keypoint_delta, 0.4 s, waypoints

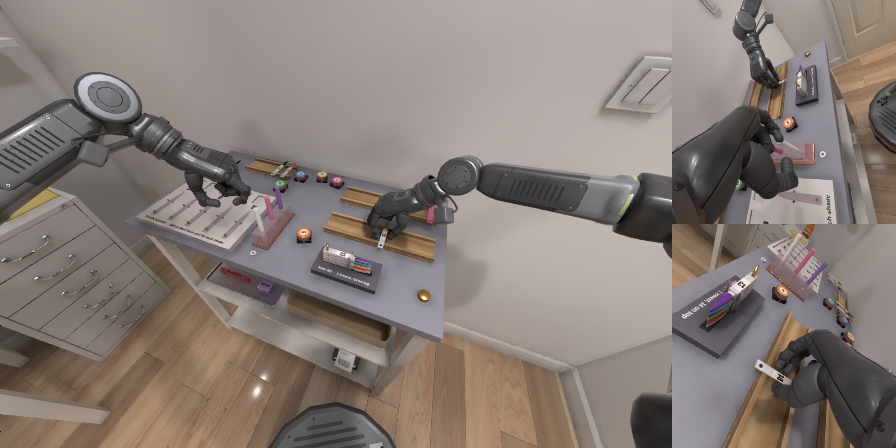R 131 421 386, -3 100 1, -94 -3 35, 17, tips 15 31 125, 24 63 125, 6 63 126, -10 40 66, -21 39 59. L -218 308 355, 5 100 0, -100 5 -8, 13, tips 17 -27 106, 18 -67 107, 7 -43 74, -9 -40 66, -21 -39 59. Base. Head -8 38. Camera 448, 1 71 71, 100 -2 0

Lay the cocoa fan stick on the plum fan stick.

R501503500482500506514501494t500504500i500495500m500496500r500500500l500500499 L500500500505500500496500500t500500500i499500500m500500500r500500500l500500500 B500500500 E500500
